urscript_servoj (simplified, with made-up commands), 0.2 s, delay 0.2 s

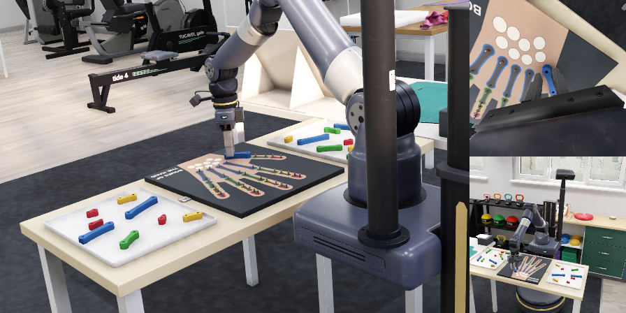R joints 3 52 71 0 57 -49, 594 -23 838, 0 0 -100, 73 -69 0, 25. Torso joints 470. Base. Camera -728 968 1375, 75 -57 -32, -63 -77 -10
servoj([0.0441, 0.9149, 1.2370, 0.0030, 0.9925, -0.8612])
rq_move(197)
set_torso([0.470])
set_base([0.000, 0.000, 0.0000])

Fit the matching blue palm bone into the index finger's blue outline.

servoj([-0.0207, 0.8498, 1.2636, 0.0017, 1.0323, -0.9112])
rq_move(211)
set_base([0.000, 0.000, 0.0004])
